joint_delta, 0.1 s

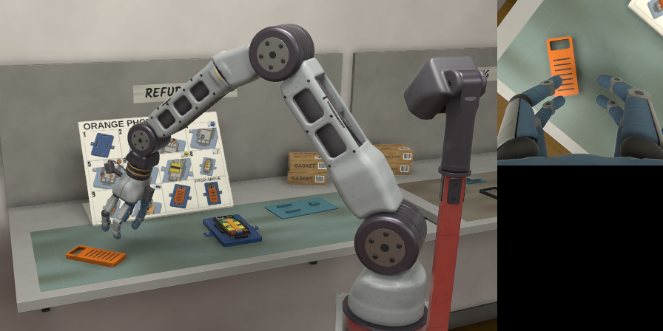R joints 15 29 100 -1 29 93, 941 -175 83, 35 -10 -93, -31 -95 -1, 52, tips 18 -34 147, 18 34 147, -18 34 147, -18 -34 147. Torso joints 293. Base. Camera 437 1169 661, 14 -95 -29, -99 -14 1

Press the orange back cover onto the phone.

R475534462507490473501t500500500i500500500m500500500 B500500500
